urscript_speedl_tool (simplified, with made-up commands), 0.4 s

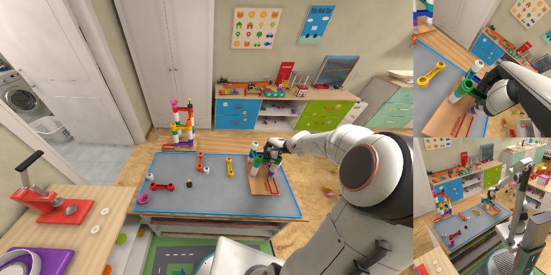R 362 650 525, 0 100 0, 4 0 100, 22, tips 21 45 176, 34 88 178, 9 88 178, -14 60 79, -31 60 72. Base. Camera 1633, 0 68 74, 100 0 0

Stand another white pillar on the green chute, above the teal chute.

speedl(in_tool([0.001, 0.000, -0.023, 0.00, 0.00, 0.00]), a=5)
rq_move(192)
set_thumb([0.000, -0.012, 0.000])
set_index([0.000, 0.014, 0.000])
set_middle([0.000, 0.012, 0.000])
set_ring([0.001, -0.006, 0.028])
set_little([0.001, -0.009, 0.021])
set_base([0.000, 0.000, 0.000])
